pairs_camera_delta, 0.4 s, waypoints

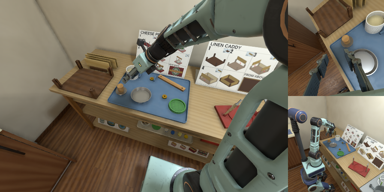R -76 -95 588, -57 33 75, 57 -49 66, 51. Base. Head 18 51. Camera 616, 0 -63 -77

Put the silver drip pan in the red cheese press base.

position x=+10 y=+19 z=+63 rotation rx=+15.5 ry=+17.1 rz=+8.0 grip=-20
